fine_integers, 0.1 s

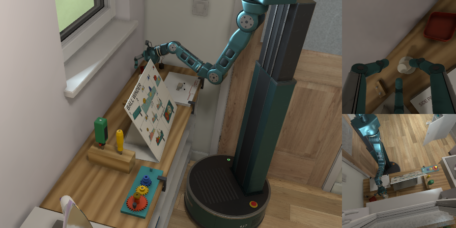R 496 -339 923, 40 -30 -87, -85 23 -47, 53, tips 0 -35 153, 31 18 153, -30 17 152. Base. Camera 852 1360 1927, -24 -76 -60, -96 26 6
49588,-33947,92313,-17106,23433,-7468,5346,0,-3498,15254,3053,1763,15251,-3020,1743,15214,0,0,0

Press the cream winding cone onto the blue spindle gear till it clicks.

49719,-33793,91052,-17015,23523,-7479,5394,0,-3470,15263,3098,1796,15264,-3027,1748,15209,0,0,2
